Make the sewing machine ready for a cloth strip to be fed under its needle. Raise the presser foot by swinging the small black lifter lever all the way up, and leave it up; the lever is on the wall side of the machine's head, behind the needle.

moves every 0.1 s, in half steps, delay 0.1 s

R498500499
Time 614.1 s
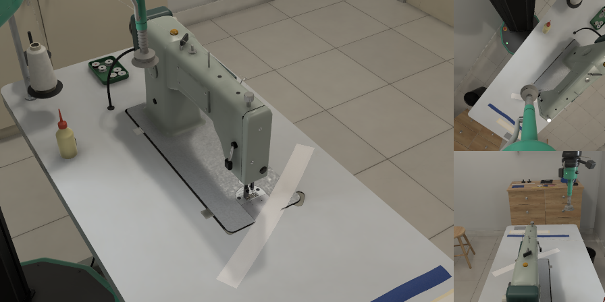C540 R466627452501600500523500597040e412500454

R503512499500496496500
R509530504503488492500
R519552507503480488500
R527570510504472483500
R527572513505470482500
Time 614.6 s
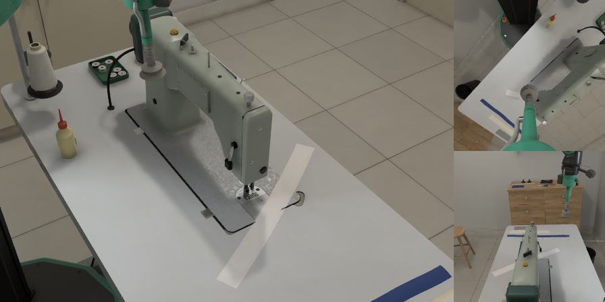C540 R470636454508600502512497599040e416503454

R524564511503474481500
R523558508502478482500
R519552507503478485500
R517548506503480488500
R517544506503482488500
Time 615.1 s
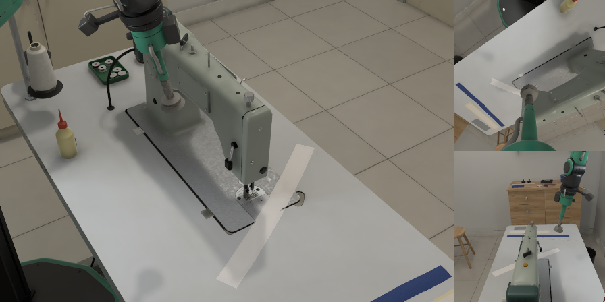C540 R476654456521598507488495599040e428513453

R516546508503480485500
R513550509503478485500
R513554509504478486500
R518558509504478486500
R523570512504474483500
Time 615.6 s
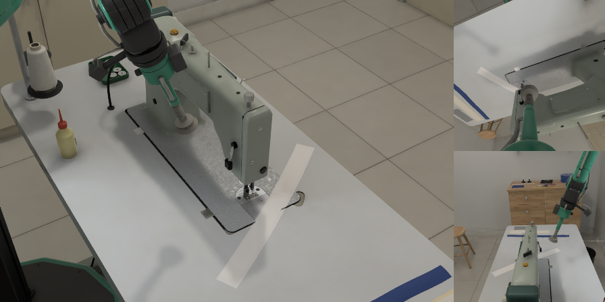C540 R482667459531594515469496595040e423531452

R526578512503470481500e514586493
R526572512503474481500
R528570508504478483500
R517554506501488491500e523556494
R511532505e529526500
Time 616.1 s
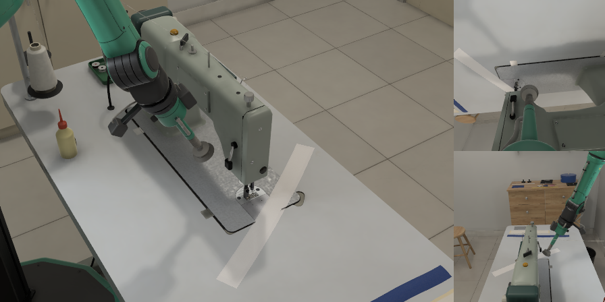C540 R489687462540588525448499585040e424554450

hold
R498502499
hold
hold
hold
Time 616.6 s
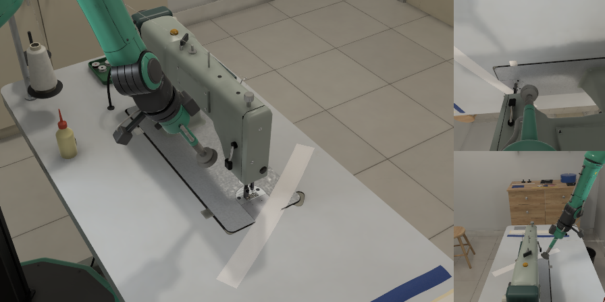C540 R490690462540588525448500585040e428558450

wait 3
R505500492
R514502485
R519500479
R518498476
R516498475
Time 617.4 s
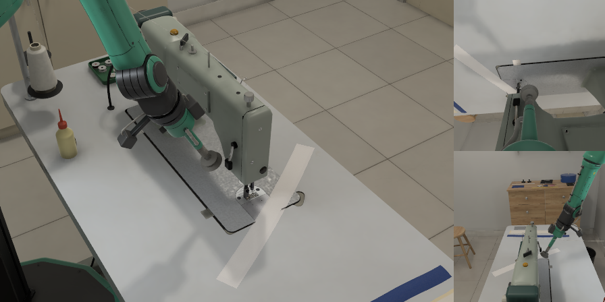C540 R493690460540588525448500585040e430558448

R518498471500500500500
R522496466
R524494466
R522492469
R520488473
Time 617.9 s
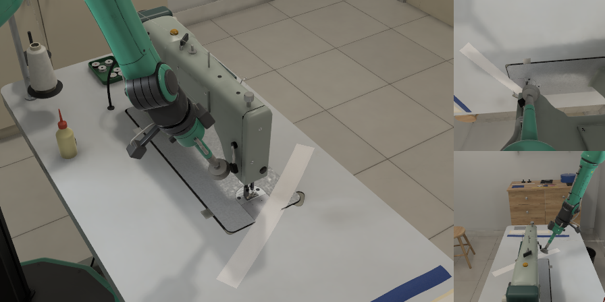C540 R498690453540588525447500585040e434559444

R517484478
R513482480
R510478485
R506476490
R504478493
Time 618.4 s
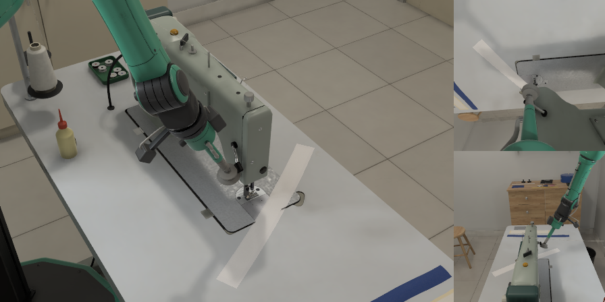C540 R502686447540588525447500585040e436556440

R503480495
hold
hold
R497498498
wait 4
R496498500
hold
hold
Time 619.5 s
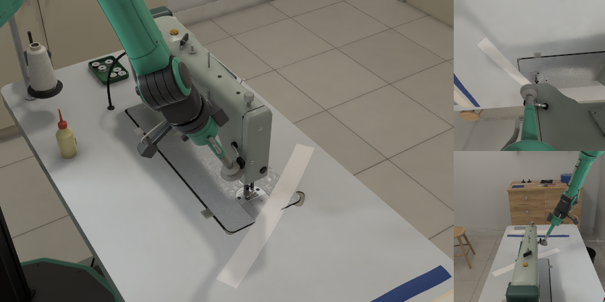C540 R503683446540588525447500585040e436554440

R487504494
R477510488
R465508480
R454500472
R437484469
R425468466
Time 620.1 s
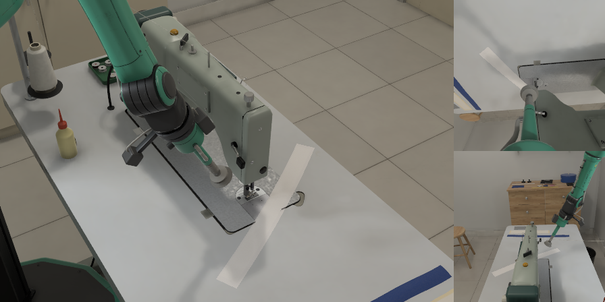C540 R496685442540588525447500585040e432554438

R422454469
R430446476
R446450484
R463462488
R480480494
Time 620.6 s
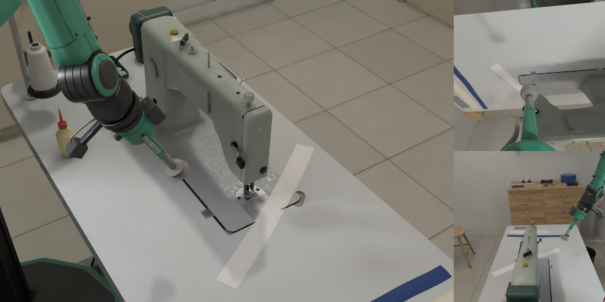C540 R477673435541588524448500585040e418541435

Re505490496
hold
hold
R498500499
hold
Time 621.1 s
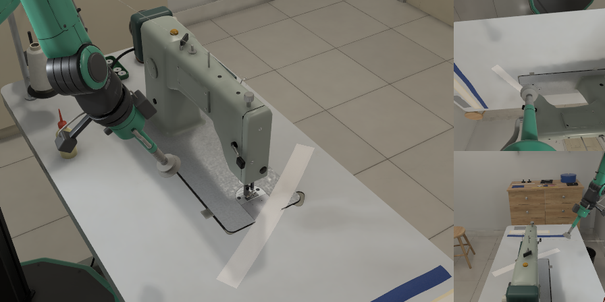C540 R475670435540588525447500585040e417538435

hold
hold
hold
hold
hold
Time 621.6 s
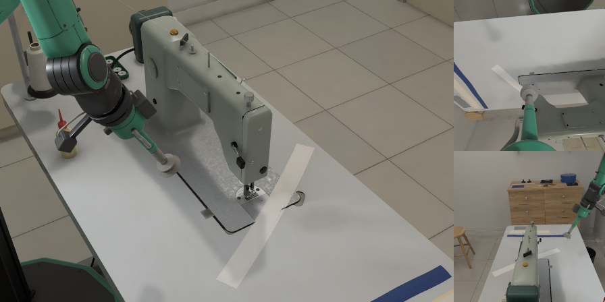C540 R474670435540588525447500585040e417538435

hold
hold
hold
hold
hold
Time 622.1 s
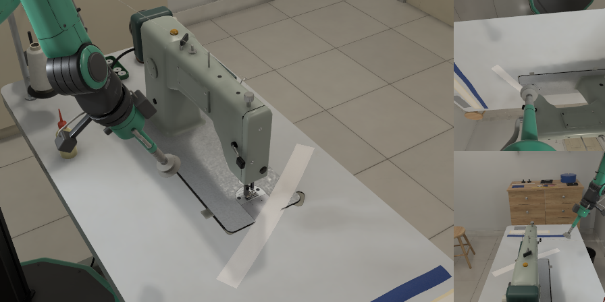C540 R474670435540588525447500585040e417538435

done
